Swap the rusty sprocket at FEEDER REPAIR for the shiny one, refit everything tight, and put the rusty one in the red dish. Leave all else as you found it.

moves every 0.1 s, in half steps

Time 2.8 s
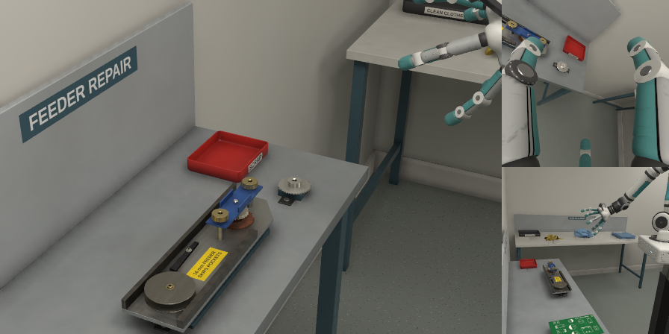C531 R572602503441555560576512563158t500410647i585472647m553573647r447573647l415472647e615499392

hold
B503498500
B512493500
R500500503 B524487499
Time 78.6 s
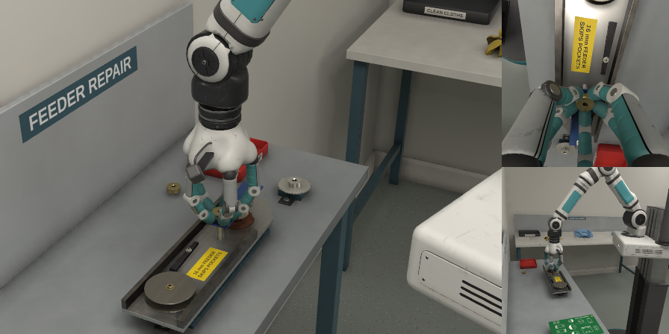C531 R493662493500600500458499591020t500482646i517495647m510515646r489514646l483495646e551520462

R503498500500396500500
R503496500500396500500
R503496500500398500500
R504498501500398500500
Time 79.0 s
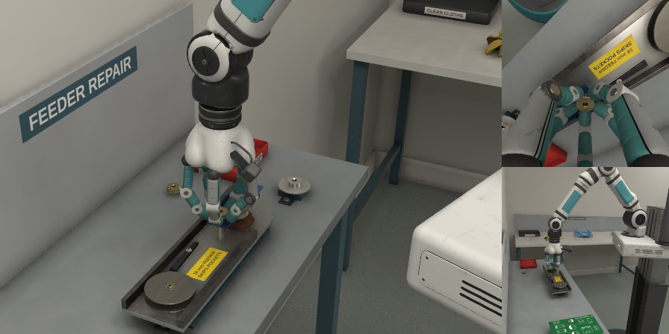C531 R493662492500600500407500536020t500482646i517495647m510515646r489514646l483495647e551520462

R504498501500398500500
R503496500500398500500
R503496500501396499500
R503498500501396499500
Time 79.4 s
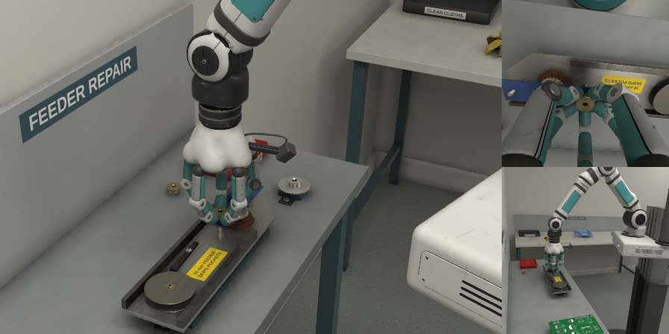C531 R493662492500600500408500460020t500482646i517495647m510515646r489514646l483495647e551520462

R504498501500398500500
R504496501500398500500
R504496501500398500500
R503498500500398500500t500509496i487503493m495490494r509491494l512503493
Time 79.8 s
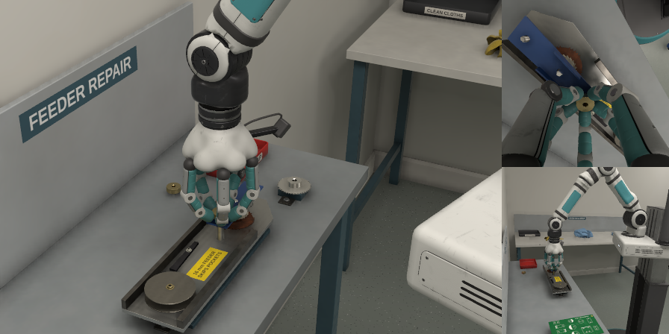C531 R493662492500600500462500407020t500482646i517496647m510515646r489514646l483495647e551520462

R503498500500396500500
R503496500500396500500
R503496500500398500500
R503498500500398500500
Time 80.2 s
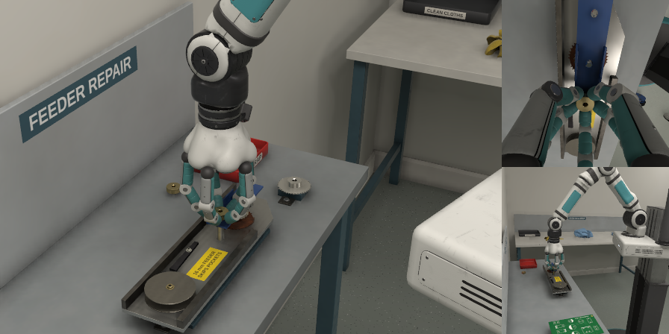C531 R493662492500600500538500407020t500482646i517496647m510515646r489514646l483495646e551520462

R503498500500404500500
R503496500500440500500
hold
hold
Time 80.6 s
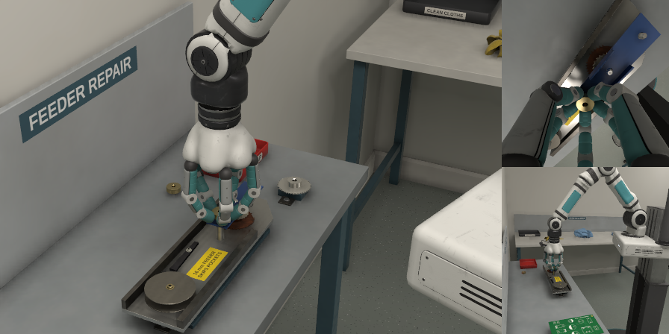C531 R493662492500600500575500434020t500482646i517495647m511515646r489514646l483495646e551520462

R504498501499500501500
hold
Rt500509495i487504493m494491495r508491494
Rt500507496i490503495m495494496r506493495l509502495
Rt500502499i497501499m498498499r502498499l503501499
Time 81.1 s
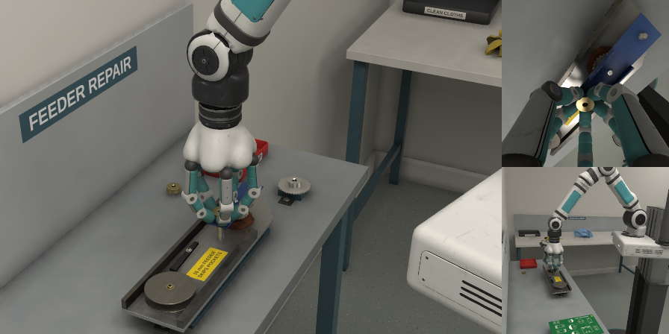C531 R493662493500600500575500434020t500482646i517495647m510515646r489514646l483495646e551520462

R503496500500502500500t500499500i501500500m501500500r500501500l499500500
R503498500500506500500m501500500
R503498500501516501500t500499500m501500500r500501500
R503498500501550501500t500499500i501500500m501501500r500501500l499499500
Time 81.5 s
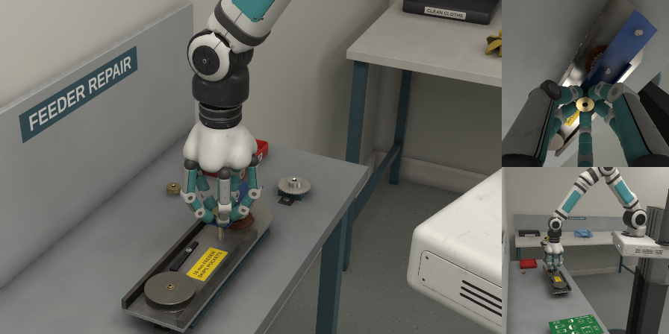C531 R493661493499600500567501426023t500480647i518495647m512516647r489516647l481495647e551520462

R503498500500584500500t500497500i503499500m502502500r498502500l498498500
R503498500500598500500i504499499m502503499r497502499l497498499
R503498500500602500500i503499500m501501500
R503498500500604500500t500499500i502499500m501501500r499501500
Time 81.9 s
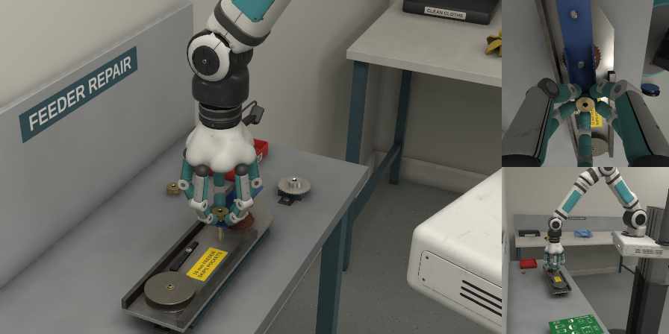C531 R493661493500600500500500400029t500478647i522494647m513518646r486518646l478493646e551520462

R503498500500602500500t500499500i501499500l499500501
R503498500499602501500r500501501
R503498500499602501500
R503498500500602500500m500501500
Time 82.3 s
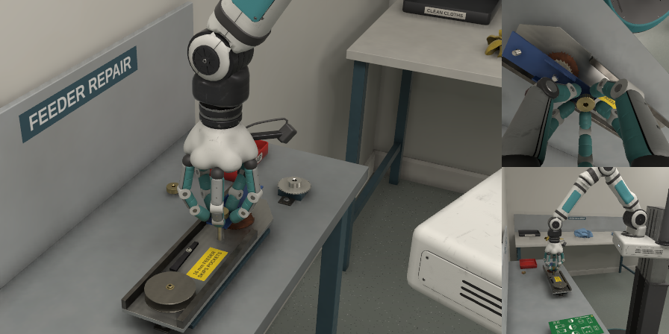C531 R493661493500600500430500428030t500477647i522493647m513518646r486519647l477493647e551520462

R503498500500604500500
R503498500500604500500
R503498500500602500500
R503498500500602500500
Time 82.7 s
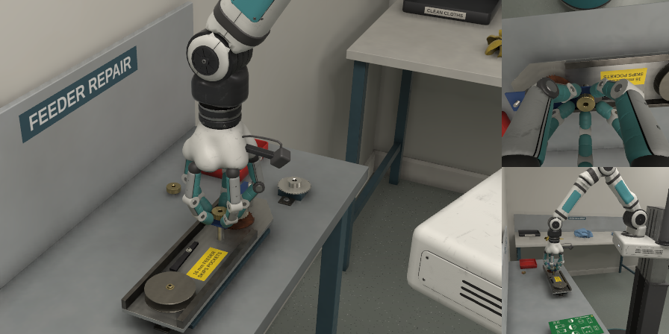C531 R493661493500600500400500498031t500477647i522493647m513519646r486519647l477493647e551520462

R503498500500602500500
R503498500499602501500
R503498500500602503500
R503498500500602500500
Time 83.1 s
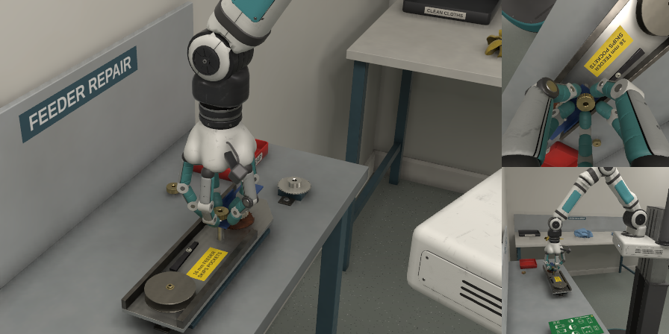C531 R493661493500600500427500568031t500477647i522493647m513519646r486519647l477493647e551520462

R503498500500602500500
R503498500500604500500
R503498500500604500500
R503498500500602500500
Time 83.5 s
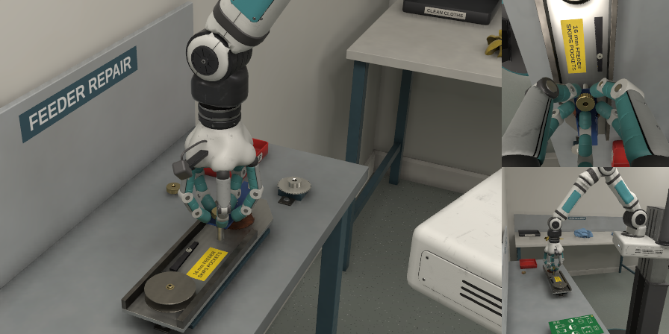C531 R493661493500600500496500600031t500477647i522493647m513519646r486519647l477493647e551520462

R503498500501602501500
R503498500500602503500
R503498500499596501500
R504498501500560500500
